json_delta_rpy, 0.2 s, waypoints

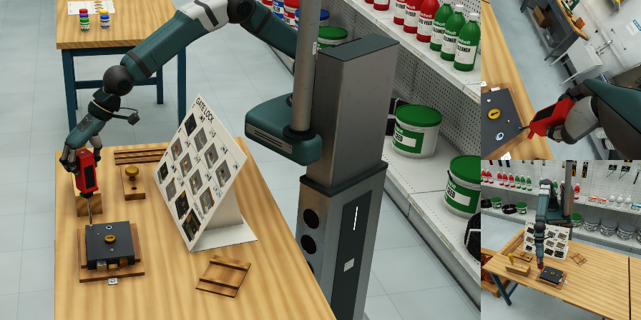R 210 672 231, 11 -4 -99, 8 100 -3, 36, tips 15 20 124, 23 71 125, 7 72 126. Base. Camera -1122 1404 1080, 63 -61 -48, -68 -73 3

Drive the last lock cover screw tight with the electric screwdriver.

{"arm": {"position": {"x": -0.5, "y": -1.3, "z": -4.2}, "rotation": {"roll": -0.6, "pitch": 0.1, "yaw": 0.0}, "grip": 0.22, "thumb": {"thumb_x": 3.1, "thumb_y": 27.0, "thumb_z": -7.0}, "index": {"index_x": -1.2, "index_y": -12.1, "index_z": -3.0}, "middle": {"middle_x": -1.2, "middle_y": -14.1, "middle_z": -4.8}}, "base": {"forward": -0.1, "left": 0.0, "turn_left": 0.0}}
